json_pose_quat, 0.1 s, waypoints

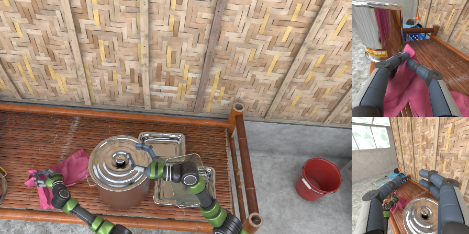R 450 495 693, 59 81 4, 81 -59 0, 35, tips 0 -27 146, 12 26 147, -12 26 146. L 541 1030 220, 38 88 -27, 92 -39 0, 0, tips 0 0 144, 12 -9 149, -12 -19 144. Camera -176 384 1783, 60 -3 -80, 4 -100 7
{"right": {"position": [0.450, 0.495, 0.693], "rotation": [0.327, -0.619, -0.312, -0.642], "gripper": 0.035, "thumb": [0.000, -0.027, 0.146], "index": [0.012, 0.026, 0.147], "middle": [-0.012, 0.026, 0.146]}, "left": {"position": [0.541, 1.030, 0.220], "rotation": [0.332, -0.666, -0.439, -0.504], "gripper": 0.000, "thumb": [0.000, 0.000, 0.144], "index": [0.012, -0.009, 0.149], "middle": [-0.012, -0.019, 0.144]}}

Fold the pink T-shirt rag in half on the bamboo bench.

{"right": {"rotation": [0.330, -0.619, -0.316, -0.638], "index": [0.012, 0.027, 0.147], "middle": [-0.012, 0.026, 0.147]}, "left": {"position": [0.554, 1.022, 0.244], "rotation": [0.329, -0.672, -0.452, -0.486], "thumb": [0.000, -0.011, 0.138], "index": [0.012, 0.010, 0.141], "middle": [-0.012, -0.018, 0.144]}}
